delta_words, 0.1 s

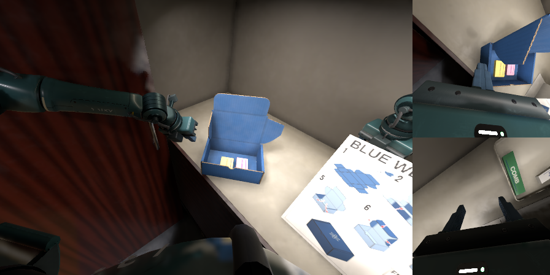R 519 395 335, 17 98 9, 36 2 -93, 76. L -50 395 430, 39 84 38, 90 -28 -33, 0. Base. Head 12 42. Camera 524, 0 67 74, 100 0 0

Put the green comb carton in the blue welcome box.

R right 39 down 9 near 34 tipaway 2 ccw 6 tipleft 4 L right 0 open 1 B500500500
